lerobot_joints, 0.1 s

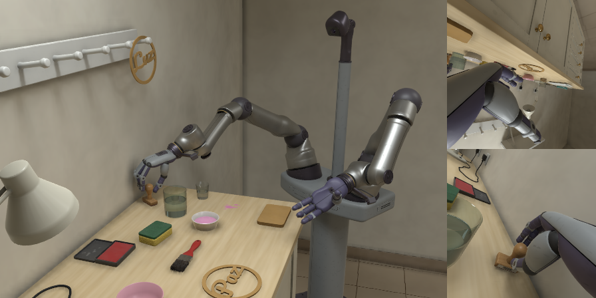R joints -9 56 66 -96 24 87, 823 -165 61, 37 -5 -93, 92 -12 37, 36, tips 16 25 137, 25 78 138, 6 78 138, -14 78 134. L joints 30 20 112 138 40 55, 605 440 148, 85 43 30, -51 55 66, 106, tips 17 13 136, 28 -115 137, 6 -116 138, -18 -116 134. Camera 1548 1228 732, -57 -75 -32, -79 61 -1
{"right_j1.pos": -8.7, "right_j2.pos": 56.1, "right_j3.pos": 65.9, "right_j4.pos": -95.8, "right_j5.pos": 24.2, "right_j6.pos": 87.0, "right_grip.pos": 34, "right_thumb_x.pos": 16.4, "right_thumb_y.pos": 25.1, "right_thumb_z.pos": 137.0, "right_index_x.pos": 24.8, "right_index_y.pos": 77.6, "right_index_z.pos": 138.1, "right_middle_x.pos": 5.5, "right_middle_y.pos": 77.6, "right_middle_z.pos": 137.8, "right_ring_x.pos": -14.1, "right_ring_y.pos": 77.5, "right_ring_z.pos": 134.2, "left_j1.pos": 30.1, "left_j2.pos": 19.5, "left_j3.pos": 111.6, "left_j4.pos": 137.6, "left_j5.pos": 40.3, "left_j6.pos": 55.0, "left_grip.pos": 100, "left_thumb_x.pos": 16.8, "left_thumb_y.pos": 12.6, "left_thumb_z.pos": 135.6, "left_index_x.pos": 28.4, "left_index_y.pos": -115.1, "left_index_z.pos": 137.2, "left_middle_x.pos": 5.5, "left_middle_y.pos": -115.7, "left_middle_z.pos": 137.7, "left_ring_x.pos": -17.6, "left_ring_y.pos": -116.0, "left_ring_z.pos": 133.9}

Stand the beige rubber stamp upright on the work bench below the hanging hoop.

{"right_j1.pos": -9.6, "right_j2.pos": 54.0, "right_j3.pos": 67.3, "right_j4.pos": -93.7, "right_j5.pos": 24.9, "right_j6.pos": 85.2, "right_grip.pos": 40, "right_thumb_x.pos": 16.4, "right_thumb_y.pos": 22.1, "right_thumb_z.pos": 137.0, "right_index_x.pos": 24.8, "right_index_y.pos": 80.4, "right_index_z.pos": 138.1, "right_middle_x.pos": 5.5, "right_middle_y.pos": 80.8, "right_middle_z.pos": 138.3, "right_ring_x.pos": -14.0, "right_ring_y.pos": 81.2, "right_ring_z.pos": 134.2, "left_j1.pos": 30.1, "left_j2.pos": 19.5, "left_j3.pos": 111.6, "left_j4.pos": 137.6, "left_j5.pos": 40.3, "left_j6.pos": 55.1, "left_grip.pos": 100, "left_thumb_x.pos": 17.1, "left_thumb_y.pos": 12.7, "left_thumb_z.pos": 135.6, "left_index_x.pos": 28.0, "left_index_y.pos": -115.4, "left_index_z.pos": 137.3, "left_middle_x.pos": 5.5, "left_middle_y.pos": -115.9, "left_middle_z.pos": 137.7, "left_ring_x.pos": -17.3, "left_ring_y.pos": -116.2, "left_ring_z.pos": 133.9}
